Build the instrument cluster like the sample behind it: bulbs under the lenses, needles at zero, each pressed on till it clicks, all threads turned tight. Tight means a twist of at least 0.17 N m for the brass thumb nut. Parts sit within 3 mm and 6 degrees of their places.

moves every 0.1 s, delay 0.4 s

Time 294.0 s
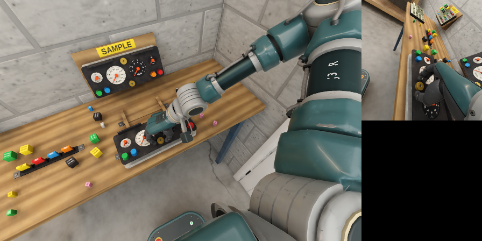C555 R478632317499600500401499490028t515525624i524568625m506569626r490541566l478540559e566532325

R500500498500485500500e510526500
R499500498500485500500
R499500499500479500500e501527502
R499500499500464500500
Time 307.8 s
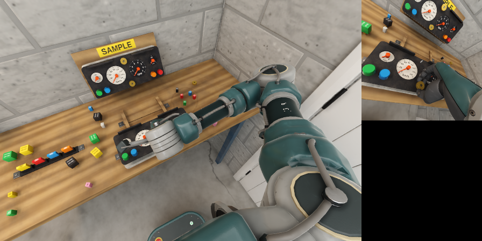C555 R478632316499600499477501597017t512532624i524563625m506565626r490543556l478542551e560576328

Rt500497500i500503500m500503500
Ri500502500m500502500
Rt501498500i500499500r500500501l500500501
Rt502498500i500500501r500500503l500498504
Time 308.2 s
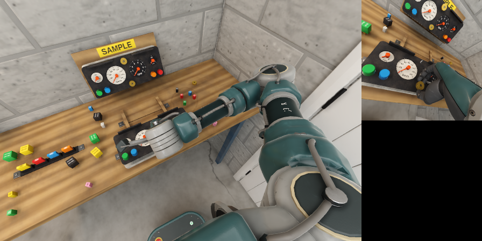C555 R478632316499600499477501597022t511529623i523566625m506567625r490543556l478542551e559576328

Rt504501501m500497500r500497510l501497509
R500499499501501500500t503503501i500496500m500495500
Ri500494500m500495500r500499506
R500500498500502500500t500505500i500494500m500495500
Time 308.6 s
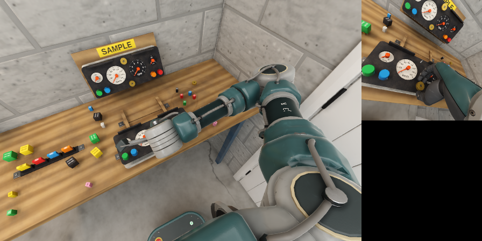C555 R478632316500600499477501597026t512527624i524567625m506569625r490543557l478541552e559576328

R500500498500503500500t501500500i500497500m500497500
R499500498500503500500t501510497i499495498m500495498r500500499l500500499
R500500498500503500500t502520493i498491496m500491495r500500497l501500497
R500500498500503500500t503527490i498487495m499487494
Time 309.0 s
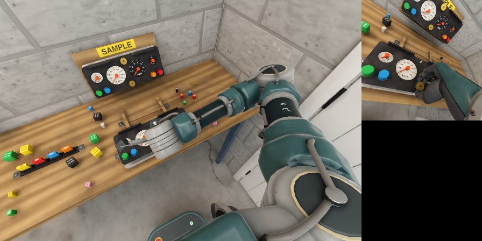C555 R478632316499600499479500598020t515529625i524563626m506565626r490540566l479539560e559576328

R500500498501505500500t503525490r500500497l501501497
R500499498501513500500t502524491r500500497l501500497
R500499497500523499500r500500497l500500498e475509503
R499500497499533499500m500486494r500500497l500500498e464500507
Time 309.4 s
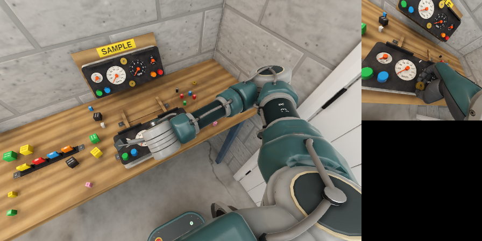C555 R478632316499600499484501599016t515531624i524562625m506564625r490540564l479539557e558577328

R499500497499540499500e454478512
R499500497500537499500t507522492r500501497l500501498e460468513
R499499498500530500500e471474507
R500499497500519500500t511521492m499484493l500501498
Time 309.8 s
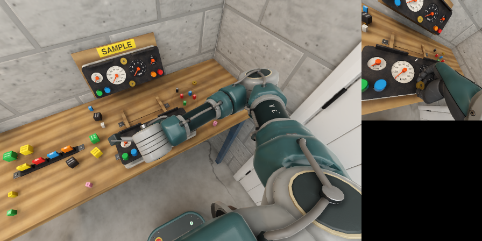C555 R478632316499600499516501599015t512533623i525562625m505565625r491540560l479539554e547580329

R500499497t512522492r499501499e494495501
hold
hold
Rt512520493i497489496m500485493r500501499l500501500
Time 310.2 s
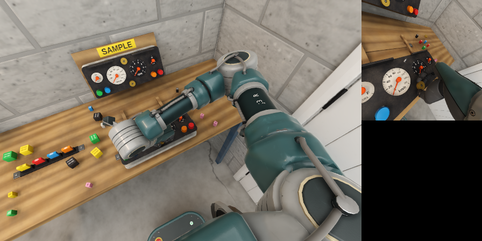C555 R478633316499600499556501583015t509534623i525561625m506566626r491541557l479540552e535570333

Rt505509498i498495499m500493498
Rt499500500i500499500m500501500r500499500l500499500e500494501
R500500498t499499500i500500499r500499501l500499500
Rt500498500i500501500m500502500
Rt501498500i499502500m500502500
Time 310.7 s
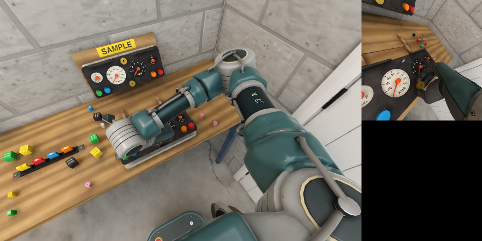C555 R478632316500600499557501582015t510533623i525561625m505565625r490542556l478541551e534569333

Rt500496500i499503500m500503500
Rt503495500i499504499r500500502l501499503
Rt504495501i498504500m501500500r500499506
Rt504497501i498503500l501499506
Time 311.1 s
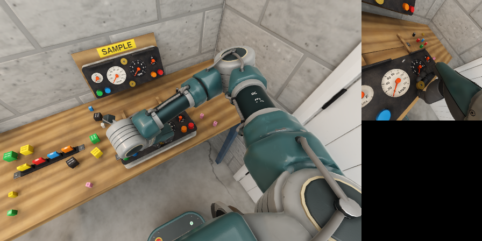C555 R478633316500600499557501582019t509532623i526564625m505568626r490541557l478540551e534568333

Ri499501500m501498499r500499503
Rt502499500r500500502l500500503e500495501
R500499500i500499500r500500502l500500502
Rr500500502e500490502
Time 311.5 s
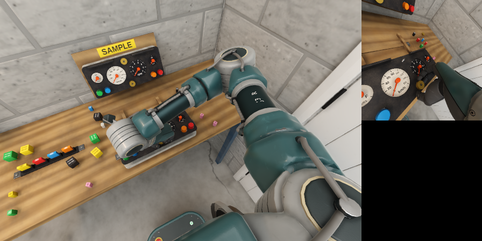C555 R478633316500600499557501582028t512526624i524569625m506570626r490540561l479539554e534568333

Rr500500502
Re498492501
R500500499
hold
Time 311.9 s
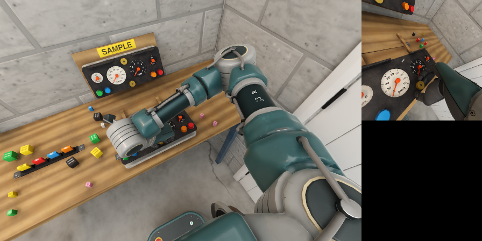C555 R478633316500600499557501582029t515525624i523569625m506569625r490540565l479539559e533565334

hold
R499499499500498500500e501494501
R499499499500495500500e500489501
R500499498500487500500e502483501
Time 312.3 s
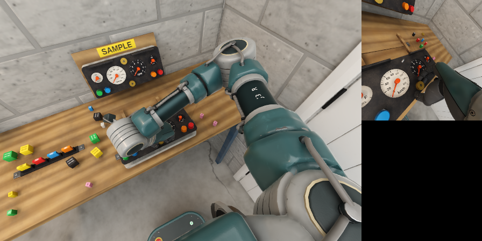C555 R478633316500600499557501582029t515525624i523569625m506569625r490540566l479539559e533563334

R500499499500477500500
R500499499500463500500e521481501
R500500499500454500500
R500499498500459501500
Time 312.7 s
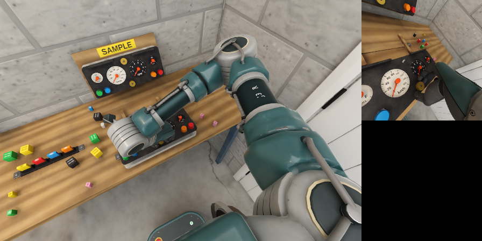C555 R478633316500600499552501585029t515525624i523569625m506569625r490540566l479539559e533559334

R500499498500470501500
R500499498500484500500
hold
hold
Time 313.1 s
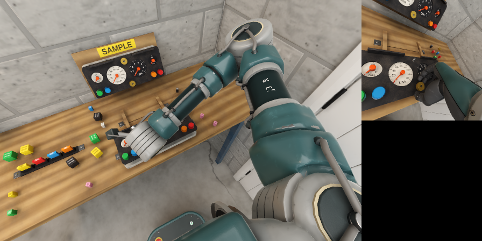C555 R478633316500600499498501600029t515525624i523569625m506569625r490540566l479539559e544552334

R499500499
Rt500502500i500498500m500498500
Rt500507500i500493500m500496500
R499500499500501500500t500509500m500496500
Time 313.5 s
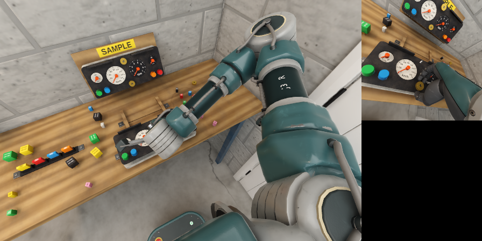C555 R478632316500600499478501597029t515525624i523569625m506569625r490540566l479539559e548550333

R499500499500502500500t500504500m500496500
R499500499501503500500t500498500i500501500m500498500
R500500498501503500500t501509498i499496499m500496499r500500499l500500499
R500500498500503500500t503520493i499491497m500492496r500500497l501500498
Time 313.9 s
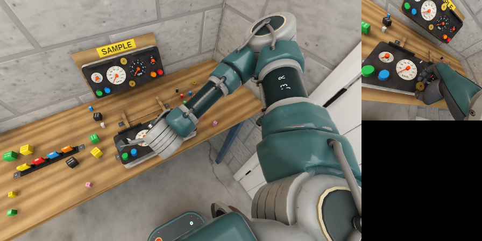C555 R478632316500600499478501598020t515529624i524563625m506565625r490540566l479539559e548551333

R500500498500503500500t503520493l501500497
R500500499500505500500t502518494i499491497m499491496r500500497
R499500498500513500500t502518494i498491497r500500497l501500497
R499500498500523500500t503520493i498490497m499490496r500500497
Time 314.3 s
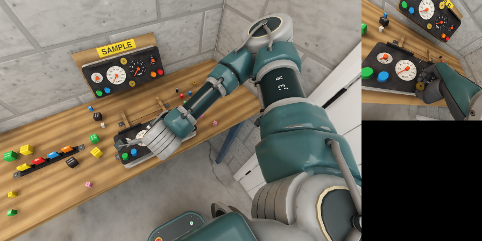C555 R478632316500600499483501598017t515531624i523562625m506564625r490540565l479539558e547551334

R499500498500536499500t505522492i498489496m500488495r500500497l500500498e472517502
R499500497500544499500t506525491i498488496m500487495r500500497l500500498e469519501
R500500497500538499500m499485494l500501498e473506500
R501500497500528499500t507523491i498491497m499483493r500501498e479494500
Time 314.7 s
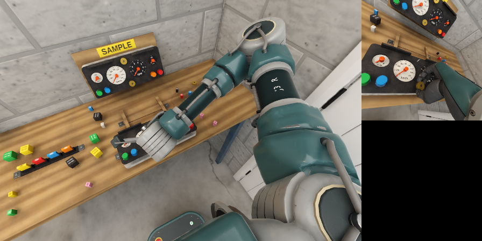C555 R478632316499600499502501600016t513532624i524561625m506565625r490540561l480539555e542555334

R502500497500515499500m499482493l500501499
R503500496499505499500t504521492i498492497m499480492l500501499e497496500
Rr499501499
hold
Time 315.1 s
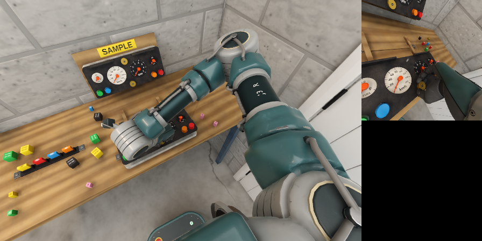C555 R478633316499600499554501584012t515535623i524558624m507567626r491540558l479540552e531557334

Rt502516494i498494498m499485494l500501499
Rt501506498i499498499m499495498r501500500l500501500
R503500496t500499500i500501500m500501500l500499500
Rt500499500i500501500m500501500
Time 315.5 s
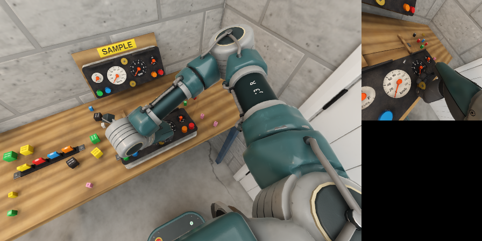C555 R478633316500600499557501582012t516535623i524557624m507567626r490541557l479541552e530556334

Rt500498500i500501500m500501500
Rt499498500i499500499m500502500
R501500498500500500500t499495500i499503499m500504500r499499502l501500501
Rt499493501i499505500m500502500l501499503
Ri498505500m499498499r499499506l500499503
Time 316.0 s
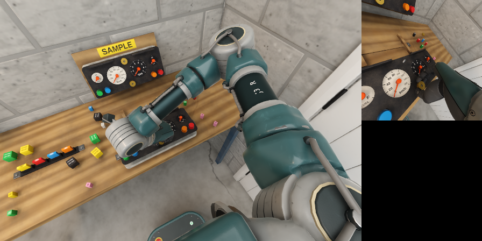C555 R478633316500600499557501582018t516532624i525562625m507569626r491541557l478540551e530556334

Ri498505500r500500504l500499506
Rt500499500i499502501r500500503
R499500500i500500501m500499500r500500502
Rr500500502l500500502
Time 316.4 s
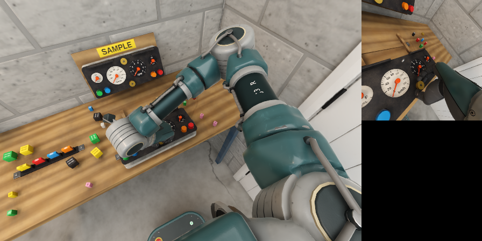C555 R478633316500600499557501582028t515526624i525567625m507572626r490540559l479540553e530557334

R500499500r500500502
Rr500500502
hold
hold
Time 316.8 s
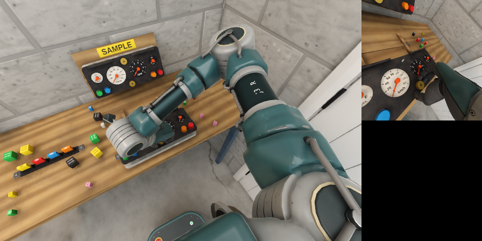C555 R478633316500600499557501582029t515525624i523570626m506569625r490540564l478539559e530557334

R500500499500498500500
R500500499500495500500
R500500498500486500500
R500500499500476500500
R501499499500464500500e521482500
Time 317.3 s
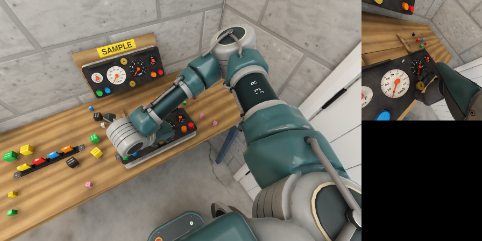C555 R478633316500600499557501582029t515525624i523569626m506569625r490540566l478539560e530556334

R500499499500455501500
R500499498500459501500
R500499498501470500500e526488497
R499499498501484500500
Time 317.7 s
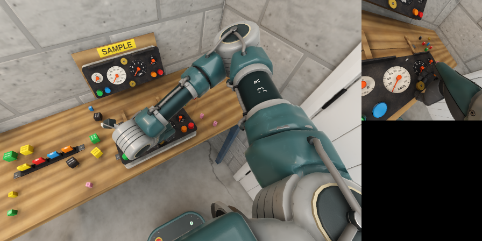C555 R478633316500600499532501595029t515525624i523569626m506569625r490540566l478539560e535552335

R498499498500495500500
hold
hold
Rt500502500i500497500m500497500
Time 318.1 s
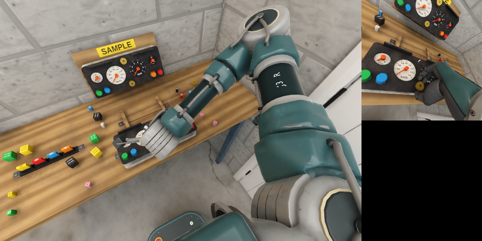C555 R478632316500600500479500598029t515525624i523569626m506569625r490540566l478539560e545546334

R500500499500501500500t500505500i500494500m500495500
R500500499500502500500m500495500
R500500499500503500500t500504500i500494500m500495500
R500500498500503500500t500499500i500497500m500499500
